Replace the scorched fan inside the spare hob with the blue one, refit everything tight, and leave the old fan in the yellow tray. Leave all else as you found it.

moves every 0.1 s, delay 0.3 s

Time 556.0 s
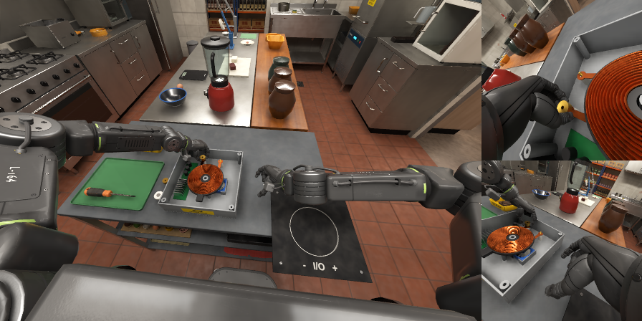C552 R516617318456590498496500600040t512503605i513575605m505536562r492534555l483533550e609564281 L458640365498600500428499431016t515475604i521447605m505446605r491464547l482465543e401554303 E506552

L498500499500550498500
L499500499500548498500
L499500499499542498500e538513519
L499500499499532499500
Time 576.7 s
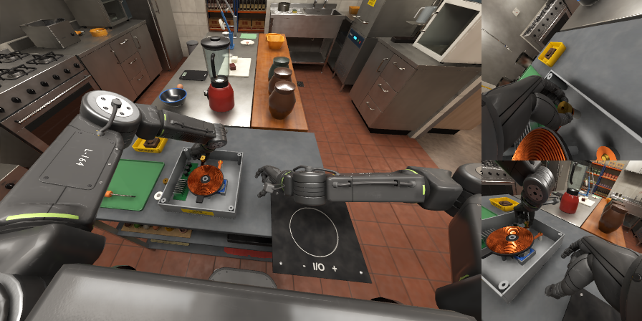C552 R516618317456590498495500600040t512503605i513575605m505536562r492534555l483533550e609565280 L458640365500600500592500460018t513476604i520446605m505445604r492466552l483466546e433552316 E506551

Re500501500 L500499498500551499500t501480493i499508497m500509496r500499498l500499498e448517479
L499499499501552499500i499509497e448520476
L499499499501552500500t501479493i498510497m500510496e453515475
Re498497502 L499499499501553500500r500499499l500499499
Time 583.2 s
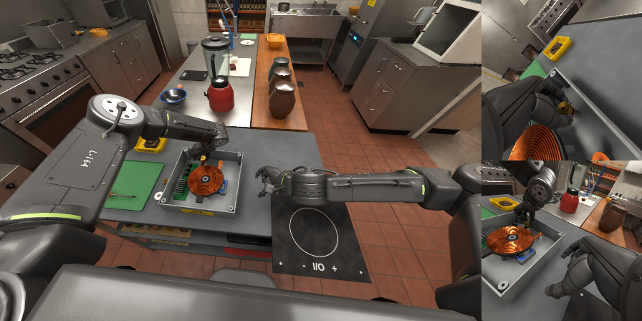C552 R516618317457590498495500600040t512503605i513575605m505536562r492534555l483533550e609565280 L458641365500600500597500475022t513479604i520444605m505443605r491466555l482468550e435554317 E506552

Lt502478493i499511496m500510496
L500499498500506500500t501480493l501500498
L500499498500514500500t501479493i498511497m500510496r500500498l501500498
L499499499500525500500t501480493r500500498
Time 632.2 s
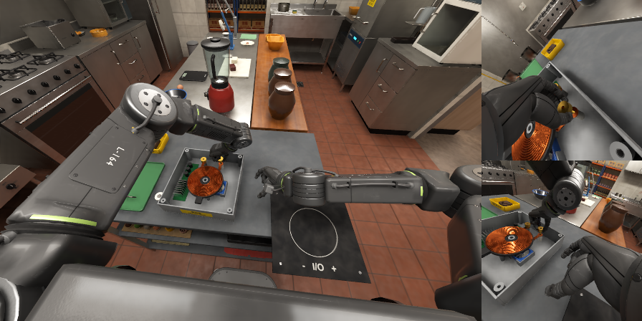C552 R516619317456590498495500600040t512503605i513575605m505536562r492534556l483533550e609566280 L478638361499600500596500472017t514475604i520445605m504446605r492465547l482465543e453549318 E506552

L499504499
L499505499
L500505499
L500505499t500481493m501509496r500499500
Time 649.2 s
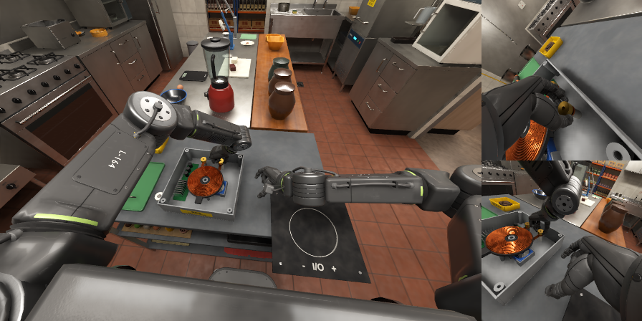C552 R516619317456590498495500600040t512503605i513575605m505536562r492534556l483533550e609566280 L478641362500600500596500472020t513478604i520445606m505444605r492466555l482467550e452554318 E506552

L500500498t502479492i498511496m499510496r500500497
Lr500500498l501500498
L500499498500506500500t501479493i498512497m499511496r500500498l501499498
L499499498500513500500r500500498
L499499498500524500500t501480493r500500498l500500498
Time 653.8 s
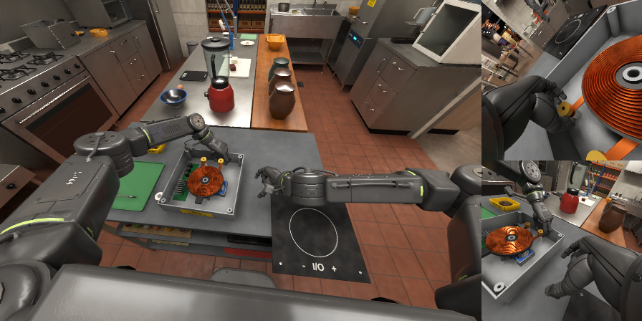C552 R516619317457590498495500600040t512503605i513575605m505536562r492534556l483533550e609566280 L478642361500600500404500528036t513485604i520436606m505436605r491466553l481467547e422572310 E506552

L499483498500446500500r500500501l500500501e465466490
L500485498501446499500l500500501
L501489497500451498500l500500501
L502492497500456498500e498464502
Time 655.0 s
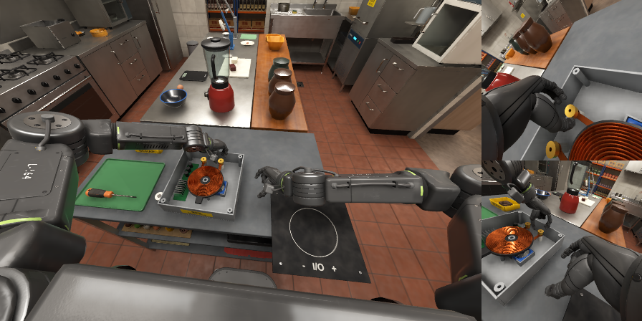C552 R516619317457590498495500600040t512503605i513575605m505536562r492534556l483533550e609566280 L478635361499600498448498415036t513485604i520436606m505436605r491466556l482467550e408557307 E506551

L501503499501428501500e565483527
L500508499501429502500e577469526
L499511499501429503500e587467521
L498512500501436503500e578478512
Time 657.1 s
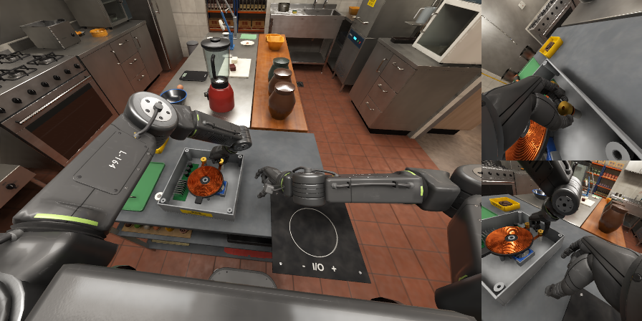C552 R516619317456590498495500600040t512503605i513575605m505536562r492534556l483533550e609566280 L478642361500600500596500472024t513480604i520444606m505443605r492467556l482467550e452554318 E506551

Lt502481494i498511497m500510497r500500498l501500498
L499499498500506500500m500510496r500500498
L499499498500513500500t502480493i498512496r500500498l500500498
L499499498500524500500r500500498l500500498
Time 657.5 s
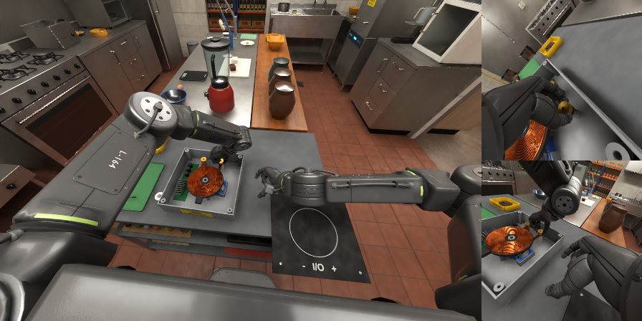C552 R516619317457590498495500600040t512503605i513575605m505536562r492534556l483533550e609566280 L478642361500600500596500472017t513476604i520447605m505446605r492467553l482467548e452554318 E506551

L499499499500534500500t501480493r500500498
L499499499500542500500r500500498l500500498e475490500
L500499498500547500500r500499498
L500500498500550499500e456500496
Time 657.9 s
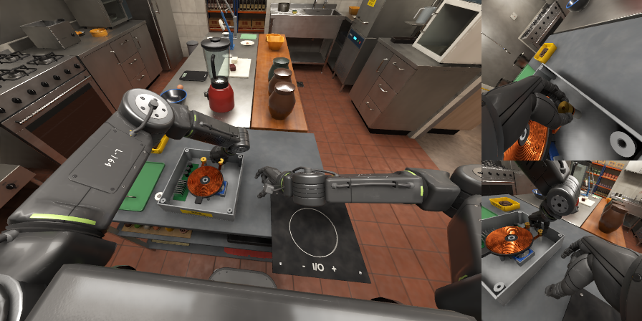C552 R516619317456590498495500600040t512503605i513575605m505536562r492534556l483533550e609566280 L478642361500600500590500457017t514476604i520447606m505446605r492467550l482467545e450552318 E506551

Re499500501 L500500498500551499500e446512492
L500499498500552499500e440522488
L499499498500552500500e441524484
L499499499501552500500t500481493r500499499l500499499
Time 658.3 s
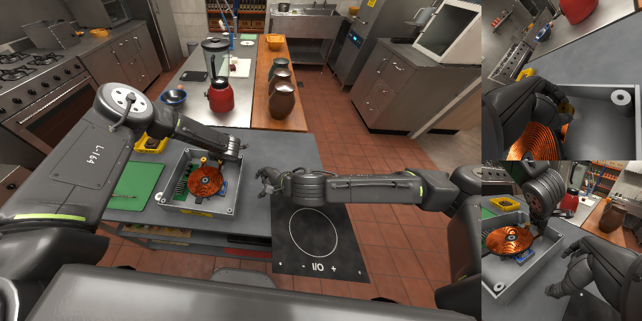C552 R516619317456590498495500600040t512503605i513575605m505536562r492534556l483533550e609566280 L478642362500600500557500418017t513476604i520447605m505446605r492466548l482467544e441549318 E506551

L499499499501552500500e458511484
L499499499501552499500
L499499499500552499500e474501488
L499500499500550499500e485494493
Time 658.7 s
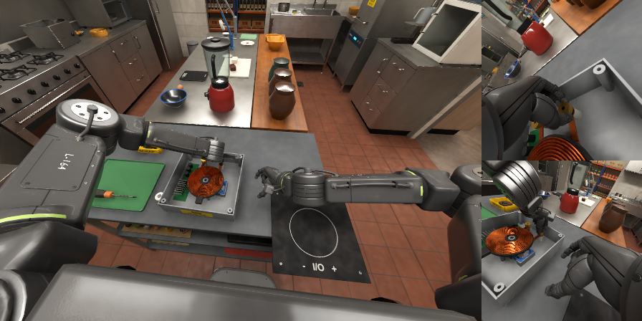C552 R516619317457590498495500600040t512503605i513575605m505536562r492534556l483533550e609566280 L479642361499600499503499400017t513476604i520447605m505446605r492466548l482466543e423555313 E506551

L500500499499547499500r499499499l500499500e498487500
Re500501500 L500500498499543499500e509482505
L500499500500536500500e509489505
L500499501502531499500
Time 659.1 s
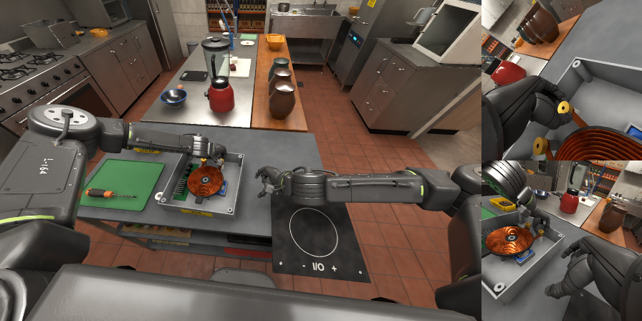C552 R516619317457590498495500600040t512503605i513575605m505536562r492534556l483533550e609566280 L479642361499600500448500414017t513475604i520446606m505446605r492465547l482466543e414555310 E506551

L500499500502528499500
L500499500501530499500
L499499500500537499500
L499499499500544499500
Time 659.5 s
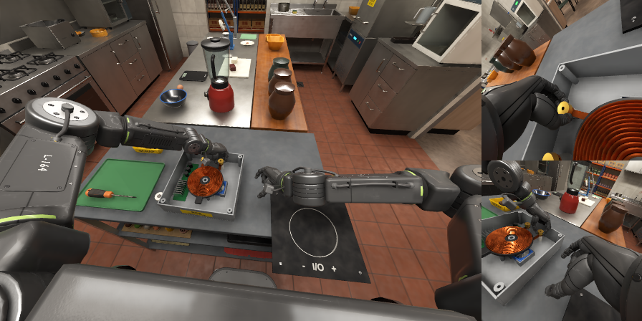C552 R516619317456590498495500600040t512503605i513575605m505536562r492534556l483533550e609566280 L478642361499600500419499442017t512476604i520447605m505446605r491464547l481465543e414552310 E506551

L499498499500549499500
L500498499500548499500
L500499499500542499500
L500499499500533499500
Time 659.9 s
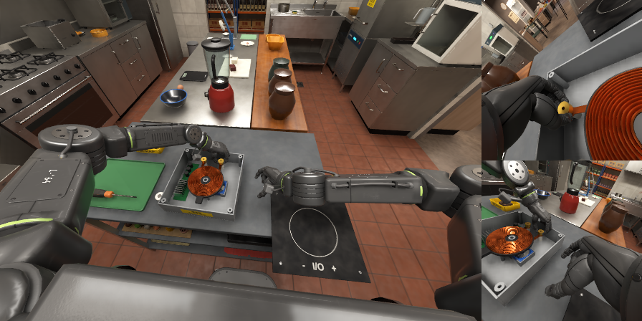C552 R516619317457590498495500600040t512503605i513575605m505536562r492534556l483533550e609566280 L479642362499600500402499479017t513476604i520447605m505446605r491464547l481465543e412565308 E506552

hold
L500498499499510500500t500488497i499507498m500506498
Lt500498500i500501500m500501500
Lt500501500i500499500m500499500
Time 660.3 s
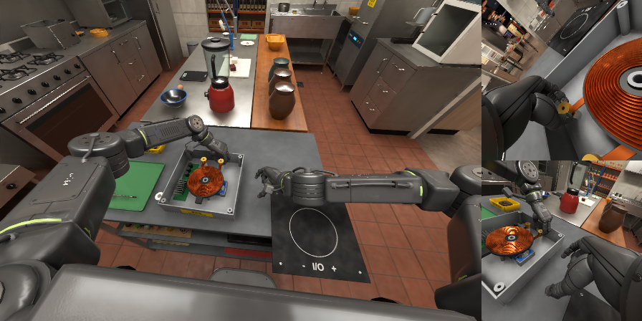C552 R516619317457590498495500600040t512503605i513575605m505536562r492534556l483533550e609566280 L478642361500600500403500522017t513476604i520447605m505446605r491464547l481465543e420572310 E506551

Lt500501500i500498500m500498500
Lt500501500i500498500m500498500
Lt500502500i500498500m500497500
Lt499507500i500492500m500493500r500500501l500501502
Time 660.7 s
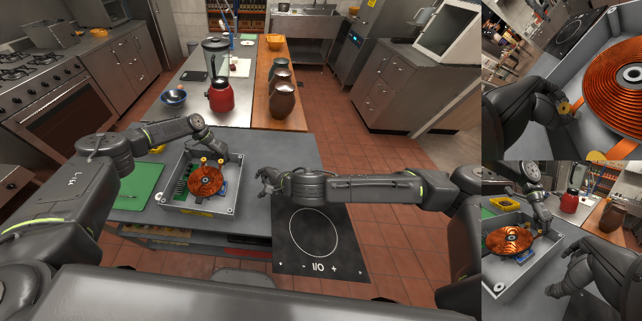C552 R516619317457590498495500600040t512503605i513575605m505536562r492534556l483533550e609566280 L478642361501600500404501528021t514478604i520445606m505445605r491464547l481465543e423572310 E506551

Lt499507500r500501503l501502503
Lt499505500m500495500r500502506l501502505
Ll500501503
Lr500500503l500500502
Lr500500502l500500501
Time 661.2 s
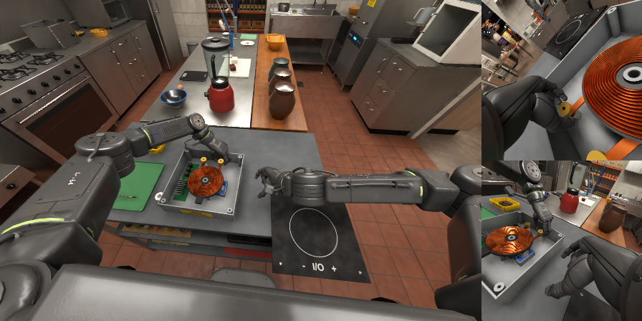C552 R516619317457590498495500600040t512503605i513575605m505536562r492534556l483533550e609566280 L478642361500600500404500528034t513484604i520438606m505438605r491465549l482466545e423572310 E506552

L500497499501496500500l501501502
L500492499501486500500r500500502
L500487499500473500500l501500501e475484494
L499483499500456501500r500500502l500499501
L499483498500446500500
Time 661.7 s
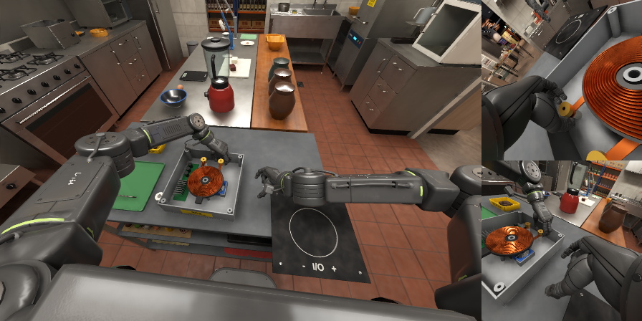C552 R516619317457590498495500600040t512503605i513575605m505536562r492534556l483533550e609566280 L478642361500600500404500527036t513486604i520437606m506437605r491466553l482467548e422572310 E506552

L500486497500446499500
L501489497501452498500
L502492497500457498500e498465502
Re500500500 L502495497500457498500e499480501
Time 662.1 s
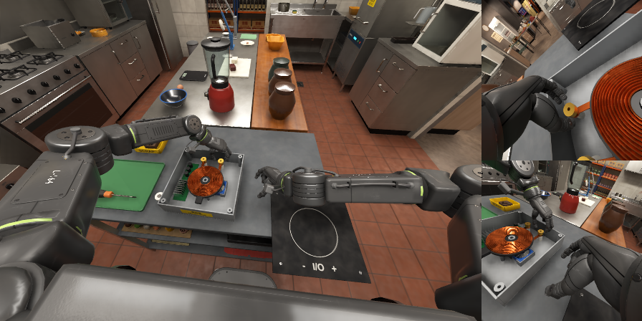C552 R516619317457590498495500600040t512503605i513575605m505536562r492534556l483533550e609566280 L478637362498600500401498487036t513486604i520437606m505437605r491466555l482467550e413565308 E506552

L502497497500456498500
L501497498501453498500
L501497500502446499500
L500497502502439499500e513523505
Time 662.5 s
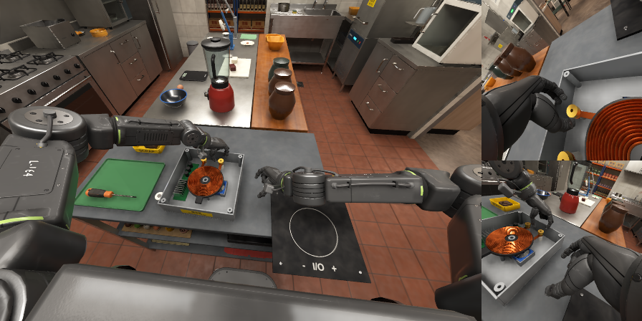C552 R516619317457590498495500600040t512503605i513575605m505536562r492534556l483533550e609566280 L478635361498600500420498440036t513486604i520437606m505437605r491466556l482467550e409554307 E506552

L500497502502433499500
L501498502502430500500e538516517
L501500500502428501500e552502523
L501503499501428501500e566483527
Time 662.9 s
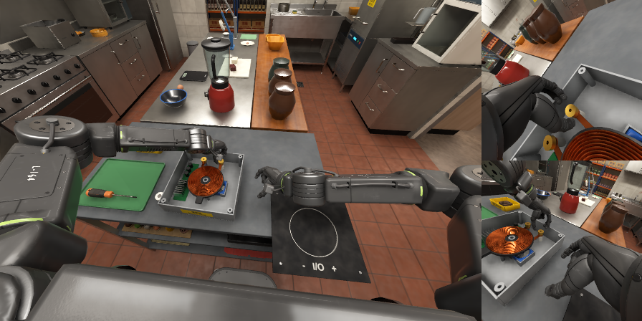C552 R516619317457590498495500600040t512503605i513575605m505536562r492534556l483533550e609566280 L478635361499600498464498407036t513486604i520437606m505437605r491466556l482467550e409559307 E506552

L500508499501428502500e579470526
L499511499501429502500e585468520
L498512500501437503500e579479512
L499512501501448502500e565493505
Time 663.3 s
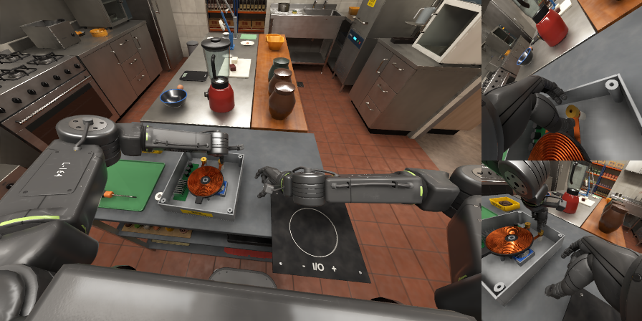C552 R516619317457590498495500600040t512503605i513575605m505536562r492534556l483533550e609566280 L479635361501600498540498408036t513486604i520437606m505437605r491466556l482467550e423561313 E506551

L500509500501465501500e543501501
Le525502500
hold
hold
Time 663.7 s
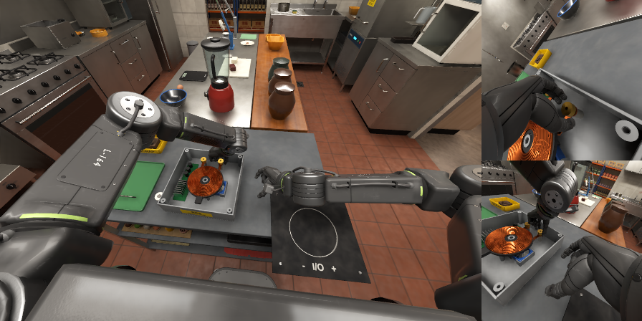C552 R516619317457590498495500600040t512503605i513575605m505536562r492534556l483533550e608566280 L478640361500600499590500456036t513486604i520437606m505437605r491466556l482467550e446553318 E506552

L499499499500499500500
hold
Lt500498500i500504499m500502500
Lt500493500i500507499m500507500
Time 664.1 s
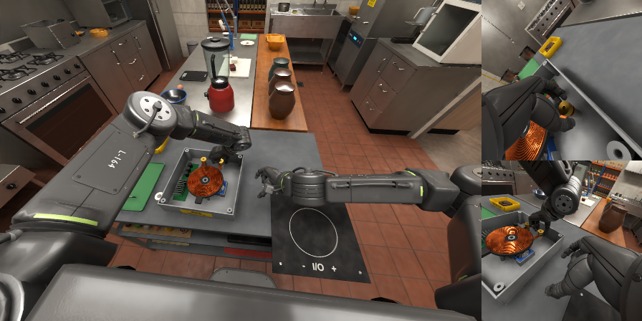C552 R516619317457590498495500600040t512503605i513575605m505536562r492534556l483533550e609566280 L478641361500600500596500471036t513486604i520437606m505437605r491466556l482467550e452553318 E506552

Lt500488500i500506500m500511500
Lt500490500i500504500m500505500
Lt500496500i500504500m500505500
Li500501499m500502499
Lt501490497i499505499m499507498r500500498l501500499
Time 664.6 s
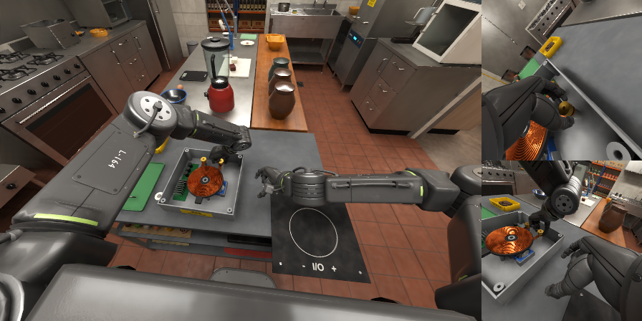C552 R516619317456590498495500600040t512503605i513575605m505536562r492534556l483533550e609566280 L478641361500600500596500472025t513480604i520442605m505442605r491466556l482467550e452553318 E506551

Lt502482494i498508498m499510496l501500498
L500500499500501500500t502478492i498510497m499511495r500500497
L499500499500506500500t501483494i499508498m500510496l501500498
L499499499500514500500t501486496i500507499m500509497r500500498l500500498
L499499499500525500500t500486496r500500498l500500498
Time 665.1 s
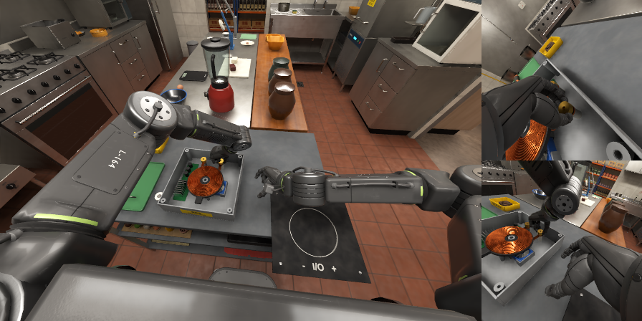C552 R516619317456590498495500600040t512503605i513575605m505536562r492534556l483533550e609566280 L478641361500600500596500472018t513476604i520445605m505446605r491466554l482467549e452553318 E506552

L499499499500535500500i499506498r500500498l500500498
L499500499500542500500e471491499
L499500498500547500500t500483495i499506498r500500498l500499498
L500500498500550499500t500481494i499507498m500509496r500500498e455502496
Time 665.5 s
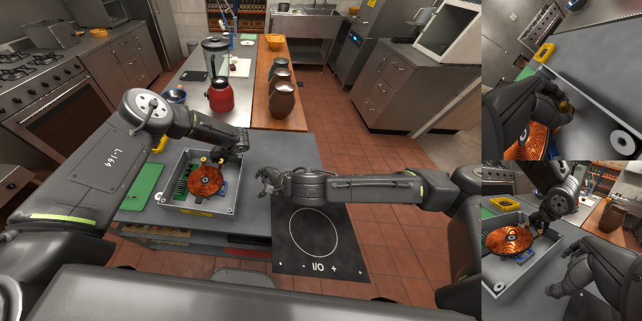C552 R516619317456590498495500600040t512503605i513575605m505536562r492534556l483533550e609566280 L478641362500600500590500456017t513476604i520446605m505446605r492466552l482467546e450552318 E506552

Re500500500 L500500498500552499500t500479493i499508498m500510496r500499498l500499498e446512492
L500500498500552499500t500478492i498509497m500511495r500499498e439521487
L499499499501552499500e442522484
L499499499501552500500t501480492m500512495r500499499l500499499
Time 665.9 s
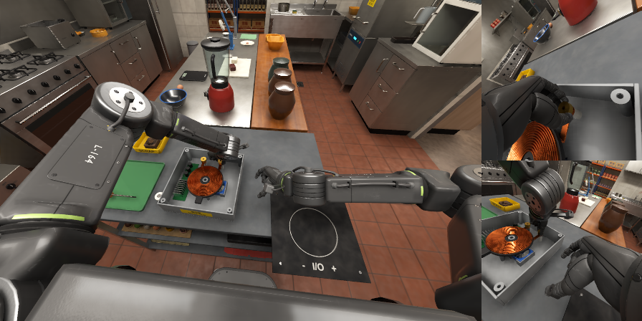C552 R516619317456590498495500600040t512503605i513575605m505536562r492534556l483533550e609566280 L478641361499600500556500417017t513476604i520446605m505446605r492466549l482466544e440549318 E506552

L499499499501552500500e459510484
L499499499501552500500
L499499499500552499500e474501488
L499499499500550499500i499509497r500499499e485496493
